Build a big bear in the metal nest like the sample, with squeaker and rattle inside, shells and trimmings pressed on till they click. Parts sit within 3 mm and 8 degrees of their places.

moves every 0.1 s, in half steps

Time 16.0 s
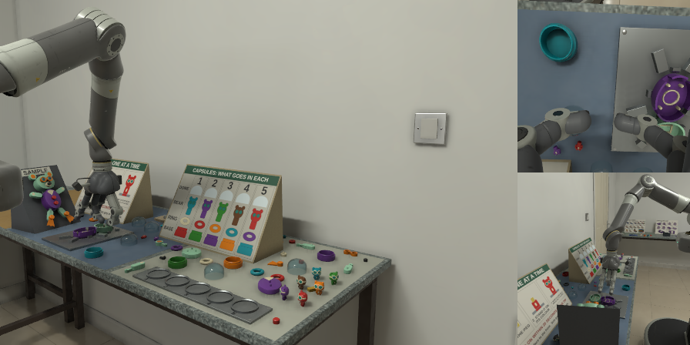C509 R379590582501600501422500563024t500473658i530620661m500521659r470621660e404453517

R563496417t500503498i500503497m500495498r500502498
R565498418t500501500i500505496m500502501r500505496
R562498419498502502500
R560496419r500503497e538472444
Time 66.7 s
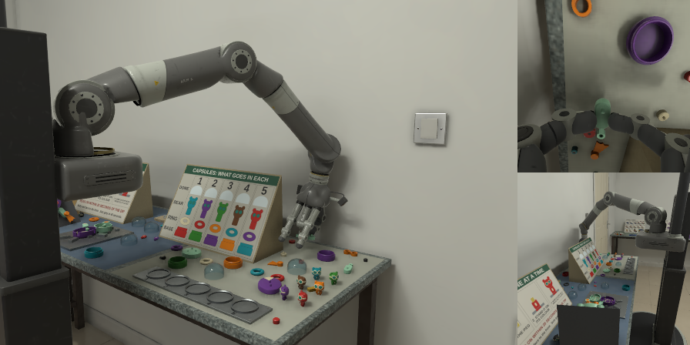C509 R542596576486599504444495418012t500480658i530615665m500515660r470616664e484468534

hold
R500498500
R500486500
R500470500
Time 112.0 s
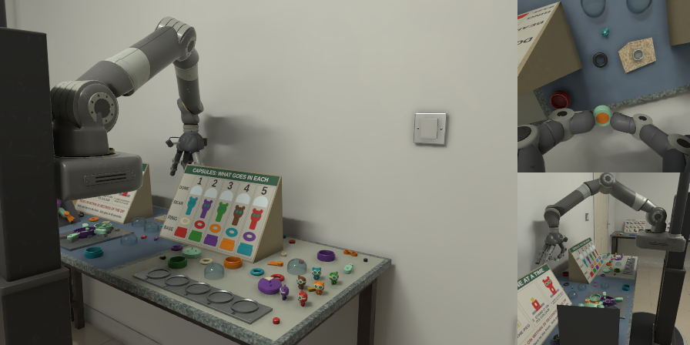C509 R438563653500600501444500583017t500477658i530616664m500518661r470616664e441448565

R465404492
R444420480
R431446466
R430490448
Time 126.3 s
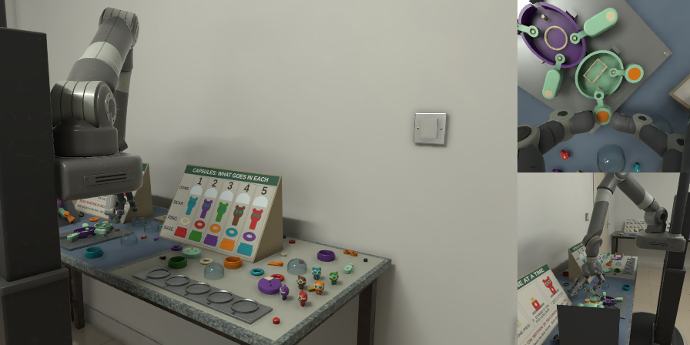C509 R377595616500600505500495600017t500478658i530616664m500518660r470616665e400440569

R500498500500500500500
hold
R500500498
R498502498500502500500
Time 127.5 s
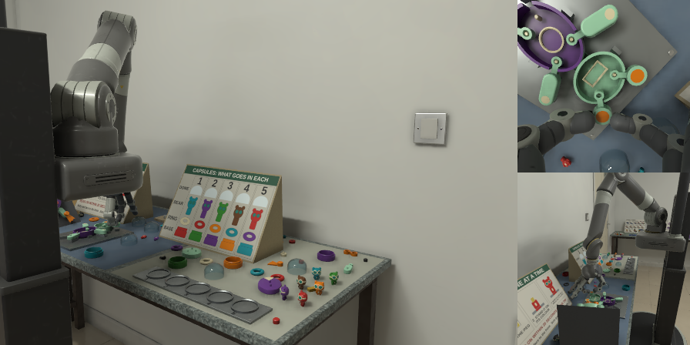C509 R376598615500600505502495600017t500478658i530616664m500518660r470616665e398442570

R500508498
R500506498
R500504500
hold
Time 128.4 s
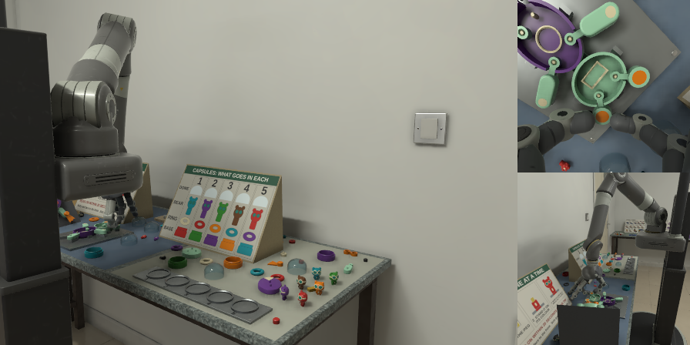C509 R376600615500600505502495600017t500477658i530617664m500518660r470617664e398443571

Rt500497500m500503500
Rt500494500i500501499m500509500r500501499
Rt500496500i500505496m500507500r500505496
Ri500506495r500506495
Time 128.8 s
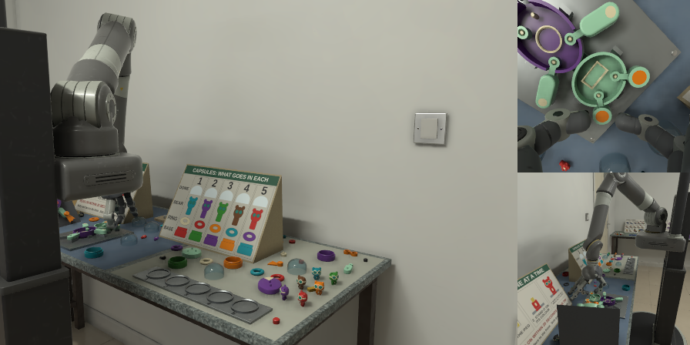C509 R376600615500600505502495600029t500473658i530618663m500525660r470618663e398443571

hold
Ri500505495r500505495
hold
Ri500504496r500504496
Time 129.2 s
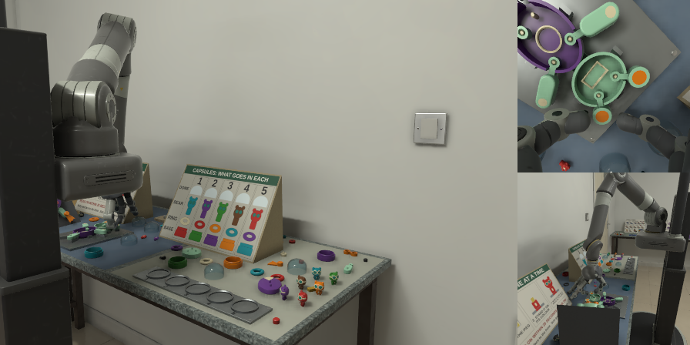C509 R376600615500600505502495600031t500472658i530619662m500526660r470619662e398443571

Ri500503497r500503497
Ri500503497r500503497
hold
Ri500503497r500503497
R500492498i500506495r500503497
R500478498r500503497
R502460498t500502499m500497499r500507494e517474483
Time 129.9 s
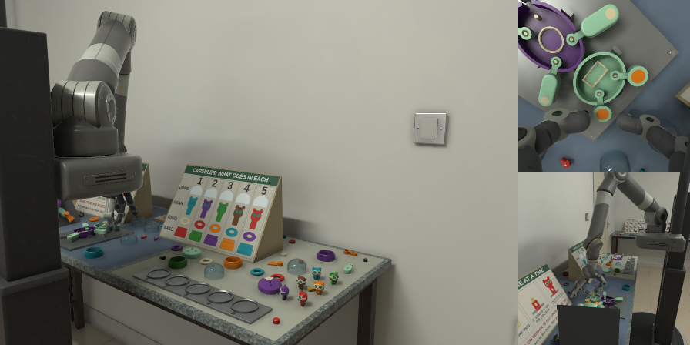C509 R376598615500600505502495600031t500472658i530622660m500526660r470616664e398442570

R502444498500502500500t500504498i500500499m500494497r500506495e523464473
R507426493500508500500t500502499i500501499m500497499r500507494
R514412480498516500500m500501501
R526414464498528500500t500500501r500505496
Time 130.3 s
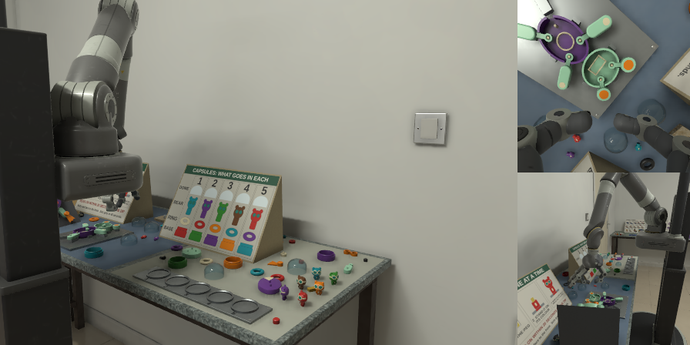C509 R378582613501600505509495599025t500474657i530624657m500522659r470621660e402430561

R540428446498542502500
R552452434498552502500r500502498
R558478431498556502500
R564494432496558501500
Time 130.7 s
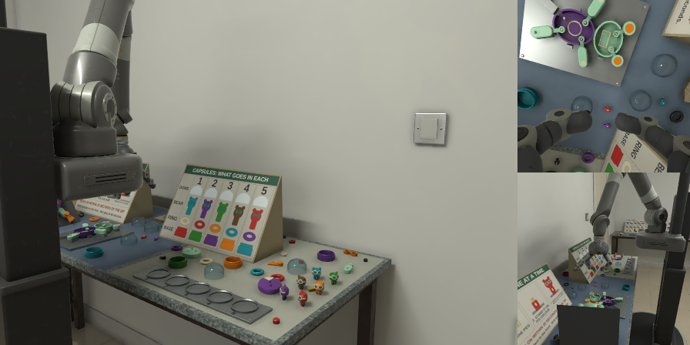C509 R387571601501600505540495592026t500474658i530625657m500524660r470624657e405418546

R566502434496558499500
R569506439498558500500
R571506441498558502500
R576506448498558502500
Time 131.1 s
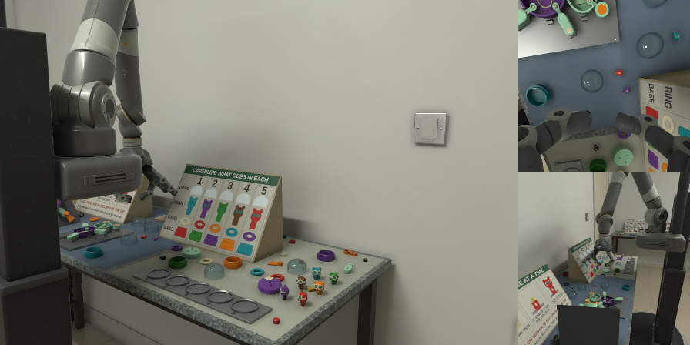C509 R404571585502600502580497560026t500474658i530625657m500524660r470625657e408414540

R582504459498558500500
R587504466498558500500
R592506469498558502500
R596506470500556502500
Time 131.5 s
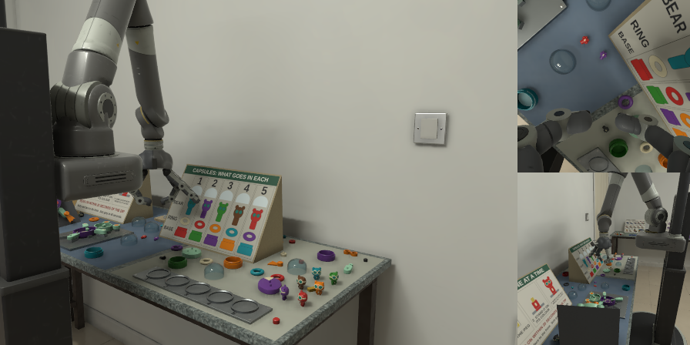C509 R424573577501600500598499518026t500474658i530625657m500524660r470625657e415413537

R599504466500554500500
R598504460500554500500
R595504455500552500500
R592506449500546500500
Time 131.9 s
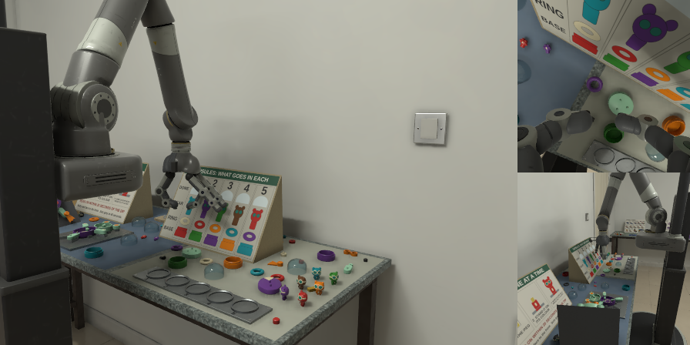C509 R446574569500600500597500476026t500474658i530625657m500524660r470625657e426414534

R589504442500536500500
R586504437500522500500
R582504435
R584504437498502498500e550506466
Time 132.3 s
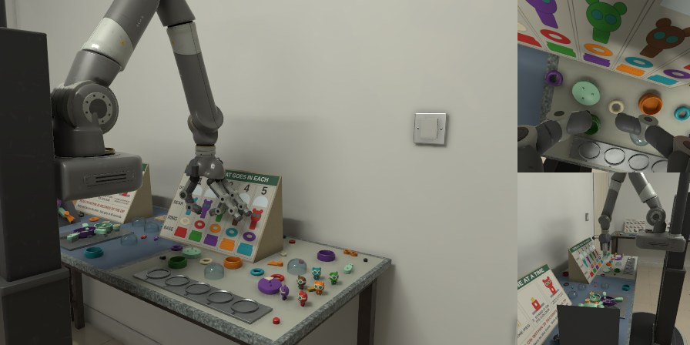C509 R465575555499600501591501459026t500474658i530625657m500524660r470625657e437415528

R587506440498500498500e552508466
R592506447
R594504457
R597504466
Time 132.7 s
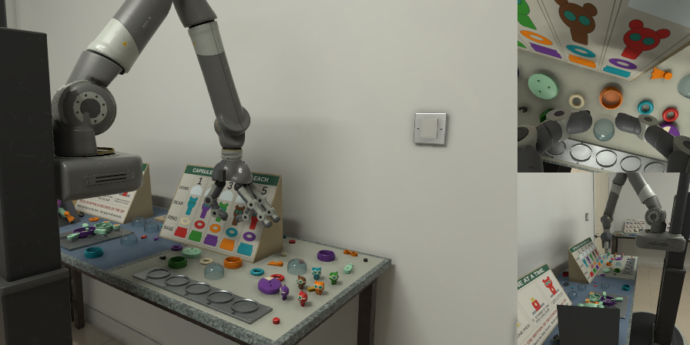C509 R485576543499600500591501459026t500474658i530625657m500524660r470625657e449418521

R600504470
R602504471
R602504473
R601504477
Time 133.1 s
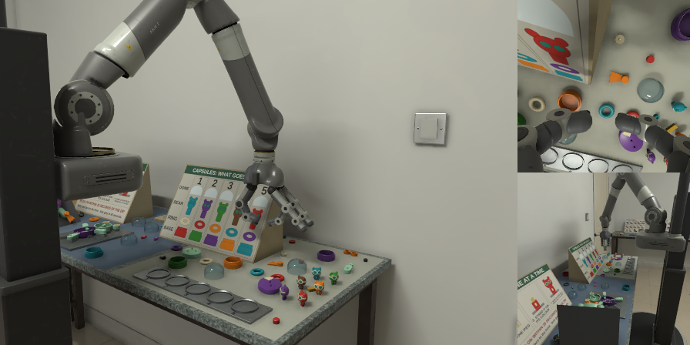C509 R508577537499600500591501459026t500474658i530625657m500524660r470625657e460424517

R601504479
R603504479
R605504479
R605506481
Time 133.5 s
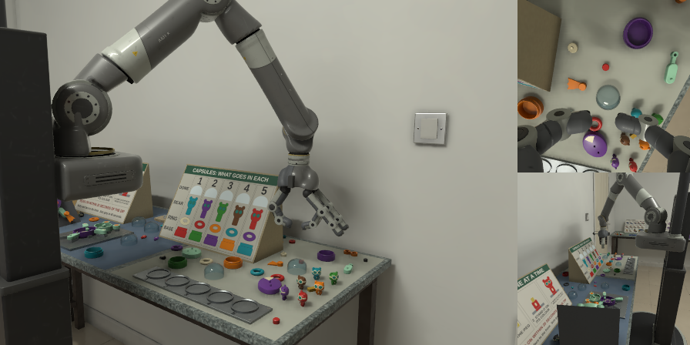C509 R531578532499600500591501459026t500474658i530625657m500524660r470625657e471433514

R604508483
R604512483
R602518485
R589526487
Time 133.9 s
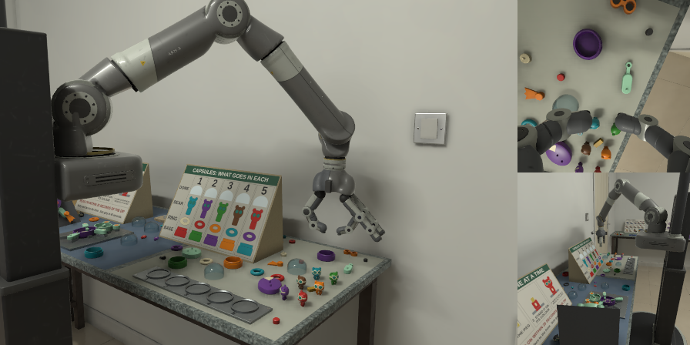C509 R552580529499600500591501459026t500474658i530625657m500524660r470625657e483447512

R568536491
R541540495
R516540499
R502532500
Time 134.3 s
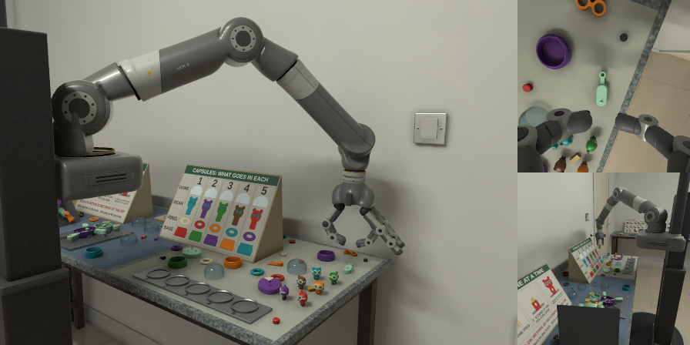C509 R565589527499600500591501459026t500474658i530625657m500524660r470625657e489459512

R500522502
R500510502
hold
hold
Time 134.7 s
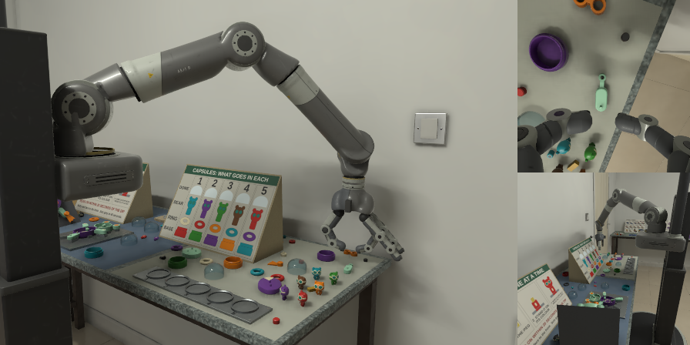C509 R565592527500600500591500459026t500474658i530625657m500524660r470625657e490461512

hold
R498514500e505508493
R498530502
R498540502
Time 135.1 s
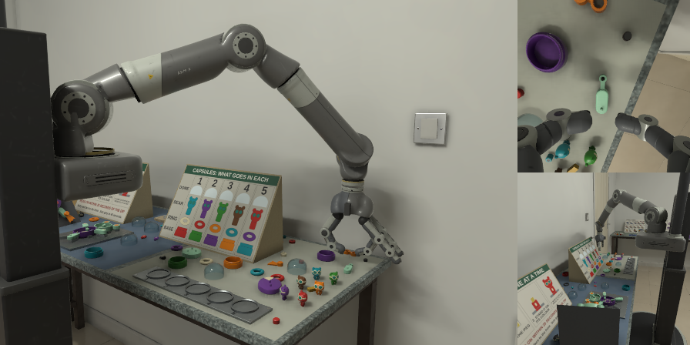C509 R565595527500600500591500459026t500474658i530625657m500524660r470625657e491463512

R497540504
R498536502
R500528500
R500518500
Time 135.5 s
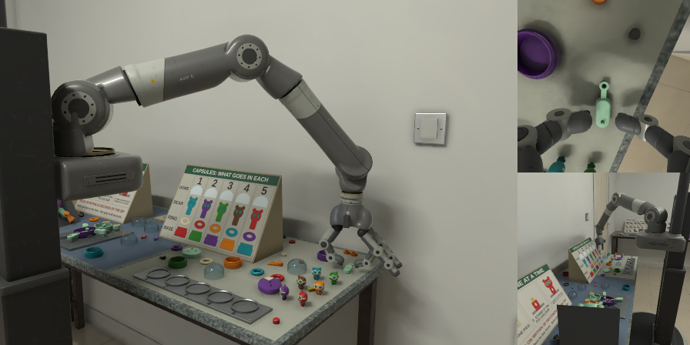C509 R564603528500600500591500459026t500474658i530625657m500524660r470625657e493468512

R500508500
R500502500
hold
Rt500504500m500496500
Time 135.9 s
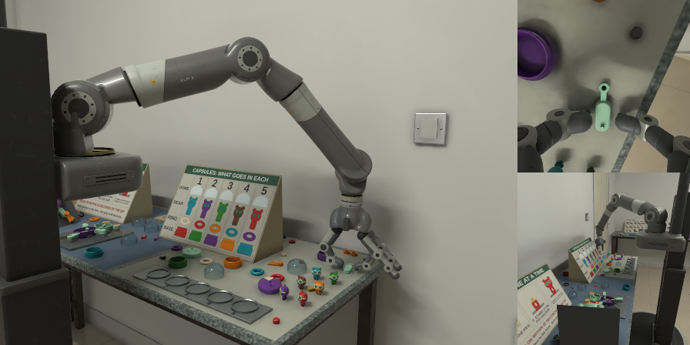C509 R564605528500600500591500459026t500474658i530625657m500524660r470625657e493469512

Rt500505500m500495500
Rt500505500m500495500
R500500500500498500500t500504500m500495500
Rt500503500m500495500
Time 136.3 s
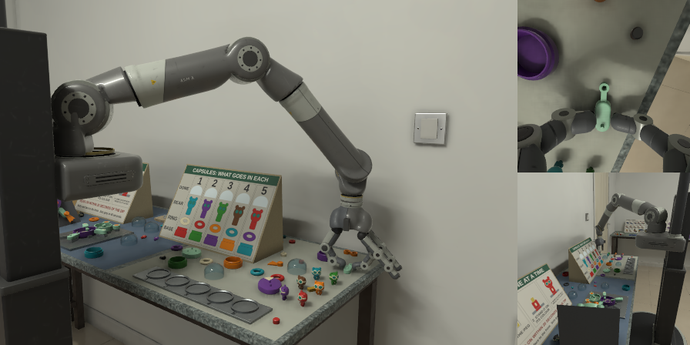C509 R565605528500600500592500460015t500479658i530625657m500518660r470625657e493469512

Rt500503500m500495500
Rt500504500m500495500
Rt500500499i500498502m500498499r500498502
Ri500496503m500498498r500495504
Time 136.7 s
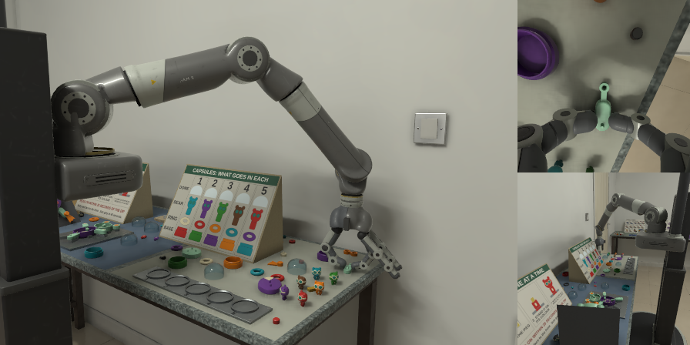C509 R565604528500600500592500460012t500480659i530624658m500516661r470624658e493469512

R500500500
R500496500i500497503m500499499r500496503
R500494500t500502499i500496503m500498499r500496503
R500490500
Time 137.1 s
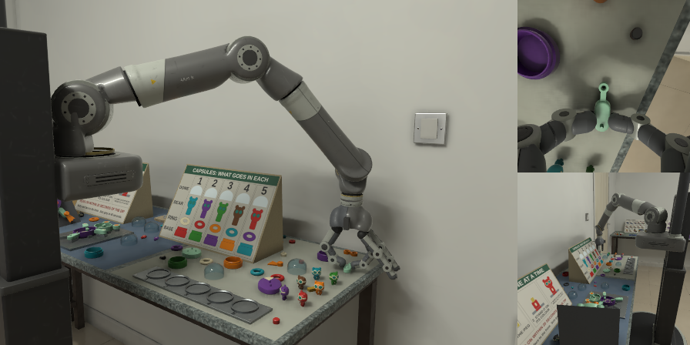C509 R564604528500600500591500460012t500479658i530618662m500515660r470618662e493468512

R500484500
R500480500i500498501r500498501
R498478500
R498476500
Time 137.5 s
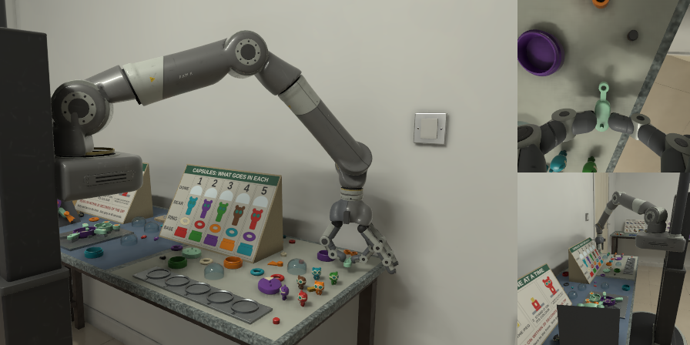C509 R564599528500600500592500460012t500480658i530615664m500515660r470615664e492465512

R500480500
R500486500
R500494500
hold
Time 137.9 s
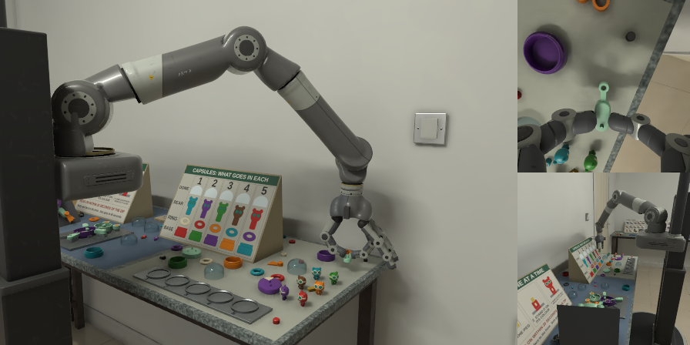C509 R564597528500600500591500460012t500480658i530615664m500515660r470615664e491463512

hold
R500486500
R498470500
R488452502500502500500
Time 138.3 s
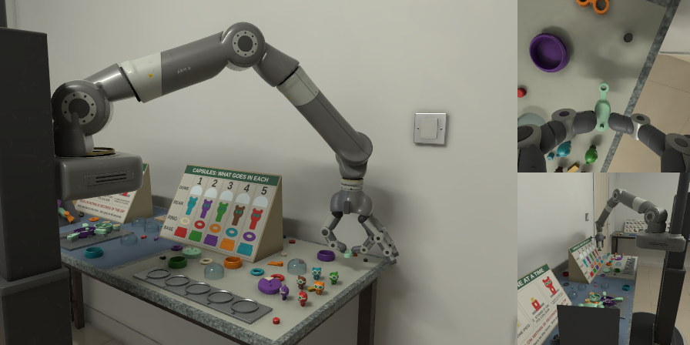C509 R564592528500600500591500459012t500480658i530615664m500515660r470615664e490461512

R473442504
R450436506500504500500
R426440508500506500500
R409456511500506502500
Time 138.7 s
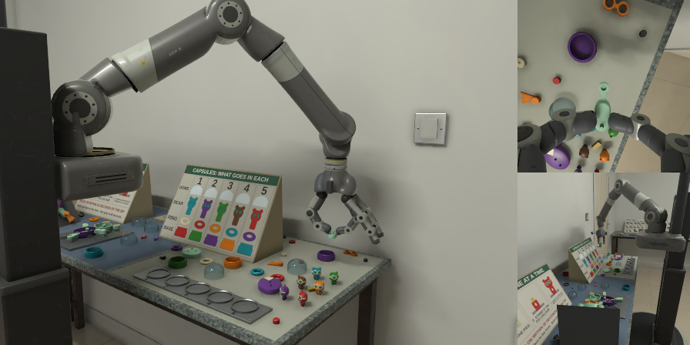C509 R554580529501600500590499457012t500480658i530615664m500515660r470615664e482445512

R400474514500508502500
R396488515500508502500
R394496515500508502500
R394498517500508502500
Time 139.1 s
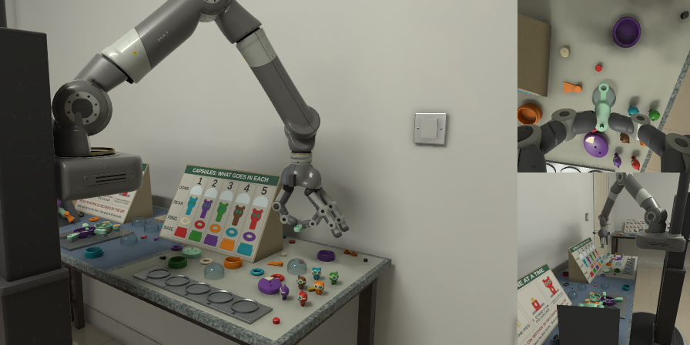C509 R528577532501600500587500451012t500480658i530615664m500515660r470615664e470431515

R395500519500508502500
R397500519500508502500
R397500519500508502500e456468511
R397500519500508502500e456470511
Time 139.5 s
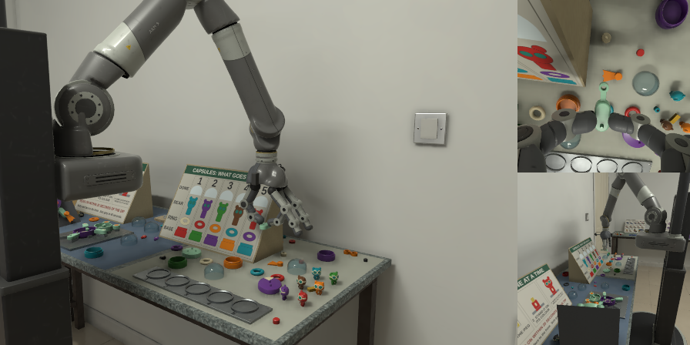C509 R504576536501600500584500445012t500480658i530615664m500515660r470615664e459423518

R395500519500508502500e455474515
R397500523500508502500
R400500528500510502500
R404500539500510500500
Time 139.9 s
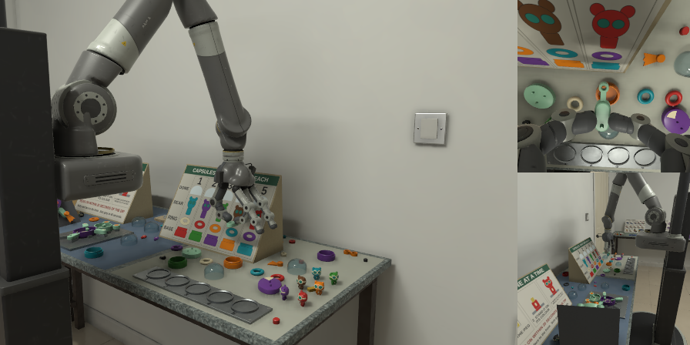C509 R482577542500600500579500439012t500480658i530615664m500515660r470615664e448417522

R410500552500510500500
R416500563500508502500
R421500570500508502500
R421500570500508502500
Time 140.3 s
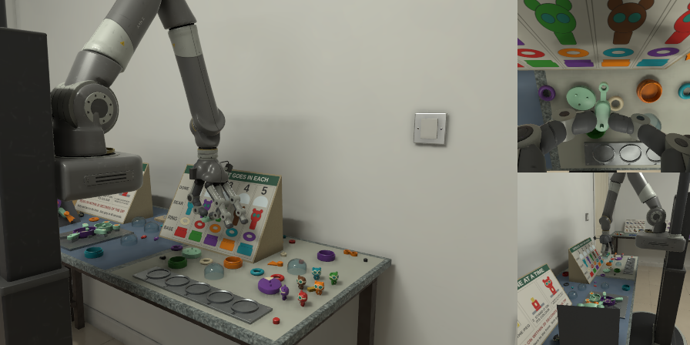C509 R463577556500600500575500434012t500480658i530615664m500515660r470615664e436416531

R420500568502508502500
R416500563502508500500
R413500556500508500500
R406500551500506500500
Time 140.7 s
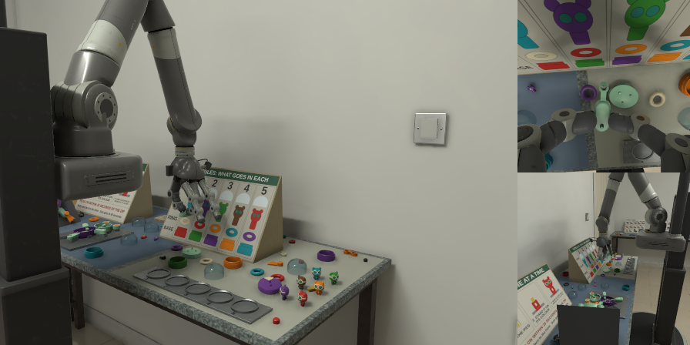C509 R443577570500600500570499429012t500480658i530615664m500515660r470615664e422416540

R403500544502506500500
R403498536502506502500
R401498532500506502500
R398500525500508500500e440500506
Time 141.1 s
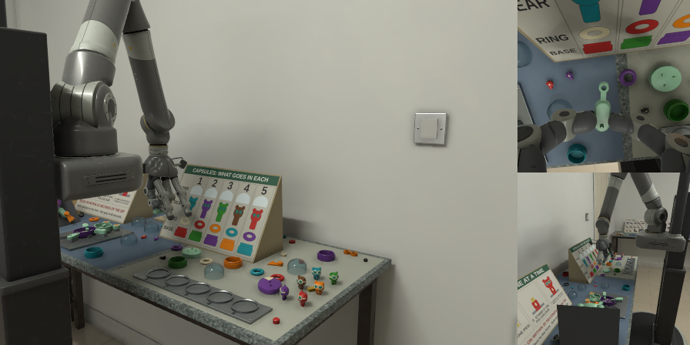C509 R421576578500600500566500425012t500480658i530615664m500515660r470615664e407416543

R396500517500508500500
R397500509502506502500
R396500503502506502500
R395500496500508500500
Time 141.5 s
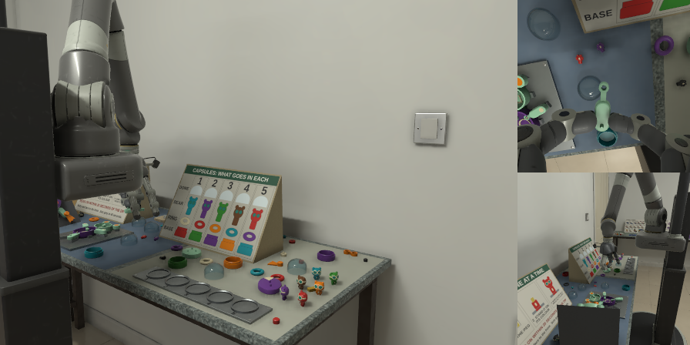C509 R401577579500600500563500422012t500480658i530615664m500515660r470615664e393416543

R394500492500510500500
R394498492500510502500
R397498495500508502500
R399500509500508500500
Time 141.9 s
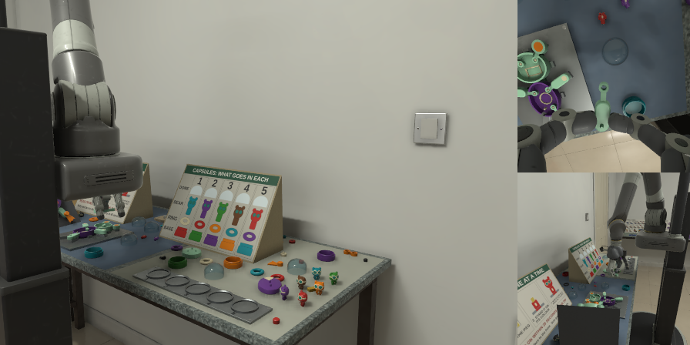C509 R374576578500600500556500417012t500480658i530615664m500515660r470615664e377417538

R400502528500510500500
R402504540502510502500
R405510545502508502500
R411524544500508502500
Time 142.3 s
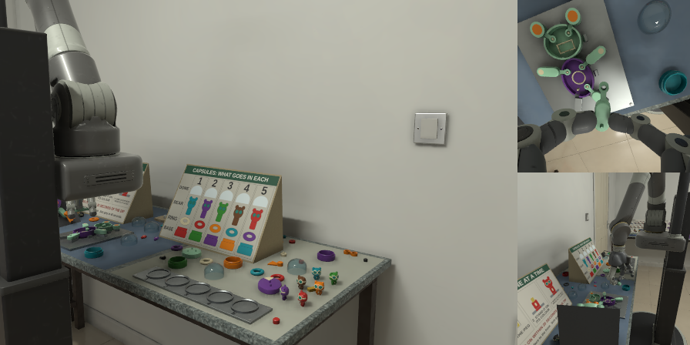C509 R355578586500600500550500414012t500480658i530615664m500515660r470615664e363422538

R420538541500508500500
R442552533502506500500
R464556520502504502500
R482550511
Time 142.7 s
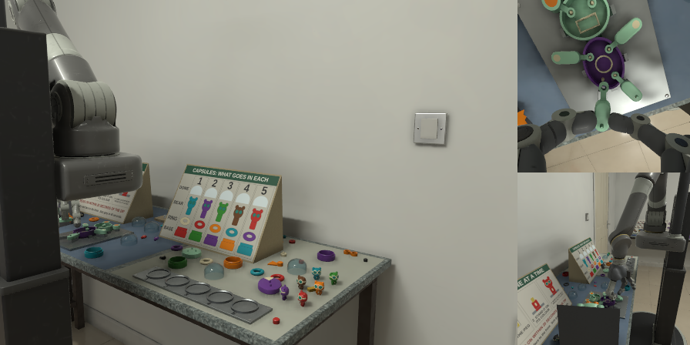C509 R341588593501600500546499411012t500480658i530615664m500515660r470615664e352434544

R495540505
R500526502
R502514498e504508513
R500506498e505502507
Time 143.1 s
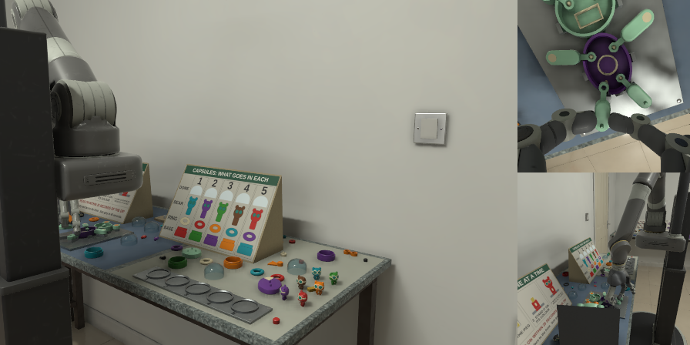C509 R340595593500600500546500411012t500480658i530615664m500515660r470615664e350439548

Re504500503
hold
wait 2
R502502498
R503504494
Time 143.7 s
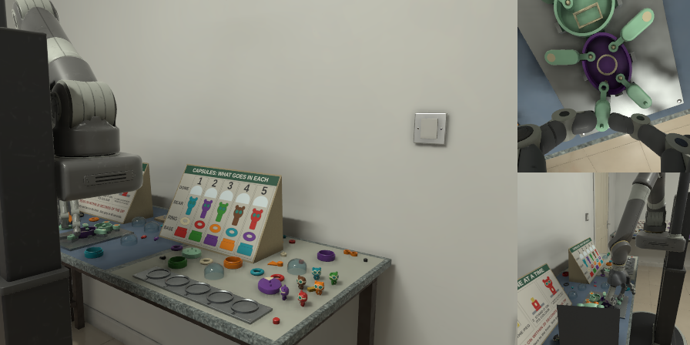C509 R340595593500600500546500411012t500480658i530615664m500515660r470615664e351439548

R503506496
R500506498
R500508500
R500510500
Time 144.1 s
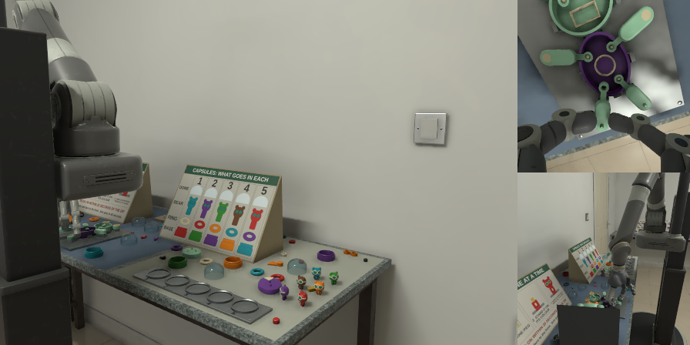C509 R340597593500600500546500411012t500480658i530615664m500515660r470615664e351440549

R500510498
R500510498
R500510500
R500508500
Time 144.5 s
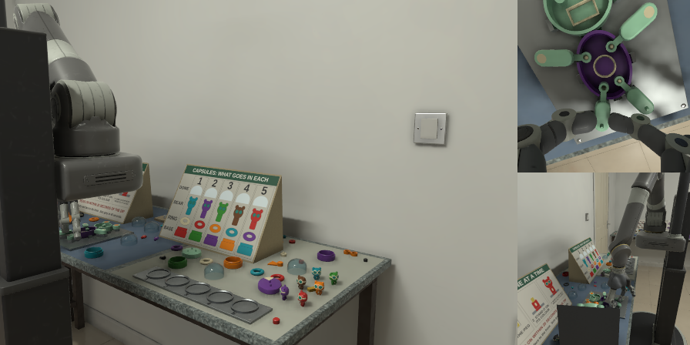C509 R340599592500600500546500411012t500480658i530615664m500515660r470615664e350441550

R500506500
hold
hold
hold
Rt500501499m500499500
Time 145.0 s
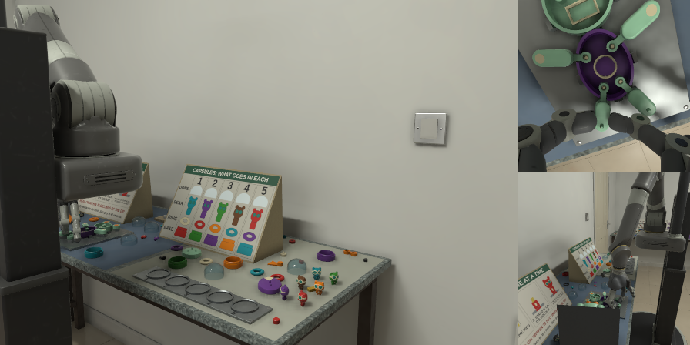C509 R340600593500600500546500411012t500480658i530615664m500515660r470615664e350442550

Rt500500499m500499500
Rt500498500m500502500
Rt500497500m500503499
Rt500494500i500502499m500508500r500502499
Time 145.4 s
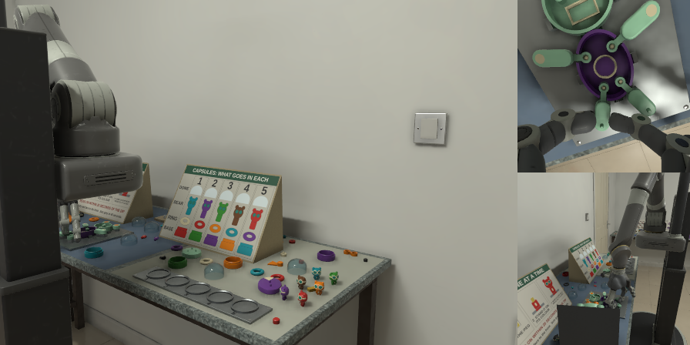C509 R340600593500600500546500411015t500478658i530615664m500517660r470615664e350442551

Rt500496500i500506496r500506496
Ri500507495r500507495
Ri500505496r500506496
Ri500503497
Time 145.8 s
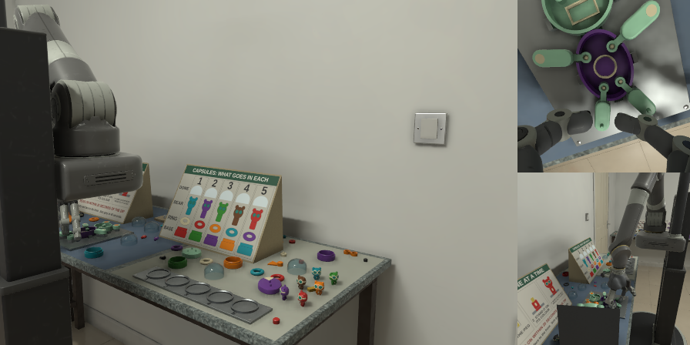C509 R340600593500600500546500411025t500475658i530622659m500523660r470622660e350442551

Ri500502498r500502498
hold
Rr500502498
Rr500503497
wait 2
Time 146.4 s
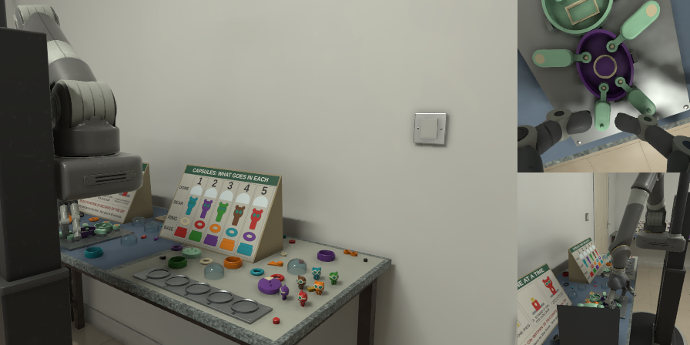C509 R340600593500600500546500411026t500474658i530624657m500523660r470622659e350442551

R500492500r500504496
R500482500t500498500m500502500
R500470500
R500464498
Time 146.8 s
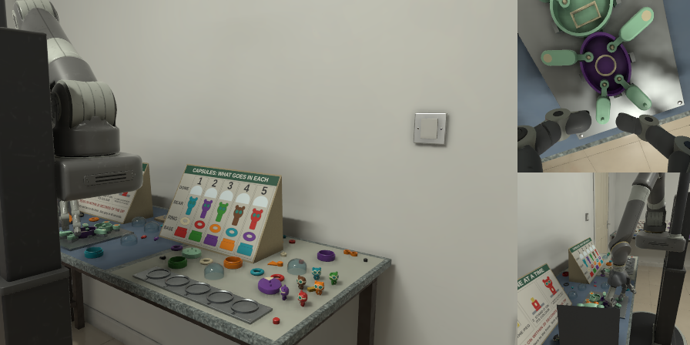C509 R340595593499600500546500411029t500473658i530624657m500525660r470622659e351439548

R500468498
R500474500
R500484500
R500490500
